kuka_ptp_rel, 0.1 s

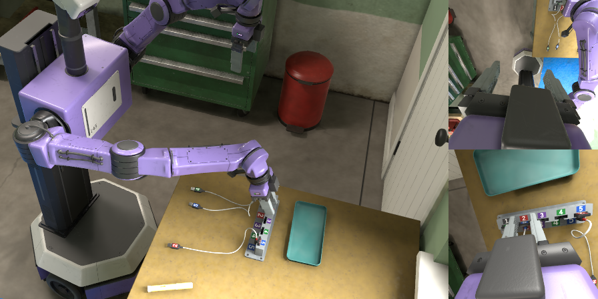R joints 99 -2 73 36 -58 -80 51, 720 -20 63, 37 6 -93, 17 -99 0, 30. L joints 149 -3 18 33 62 -158 83, 521 155 424, 0 0 -100, 0 -100 0, 94. Torso joints 568. Camera 959 -1032 1407, -25 63 -73, 90 43 6

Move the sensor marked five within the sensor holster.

R: PTP_REL {A1 0.03, A2 0.14, A3 -0.05, A4 0.22, A5 -0.02, A6 0.07, A7 0.05}
